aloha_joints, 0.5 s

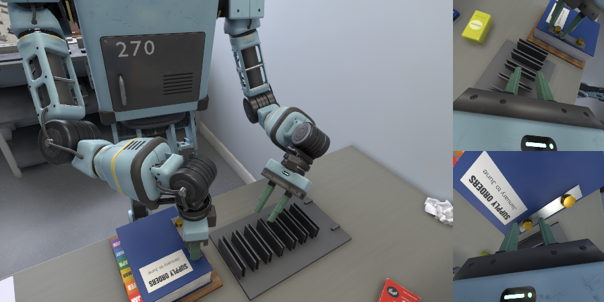R joints 53 1 -48 72 29 -100 149, 481 -25 816, 0 0 -100, -97 23 0, 40. L joints 25 14 -6 98 53 -82 125, 476 160 848, 29 -65 -71, -92 -40 0, 30. Torso joints 495. Base. Camera 852 -145 1385, -71 35 -61, 39 92 7
[0.429, 0.240, -0.100, 1.719, 0.922, -1.440, 2.184, 0.27, 0.933, 0.012, -0.839, 1.257, 0.514, -1.743, 2.595, 0.37, 0.495, 0.000, 0.000, 0.000]

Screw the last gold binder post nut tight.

[0.430, 0.240, -0.099, 1.722, 0.922, -1.441, 2.186, 0.27, 1.004, 0.060, -0.900, 1.343, 0.627, -1.800, 2.342, 0.37, 0.495, 0.000, 0.000, 0.000]
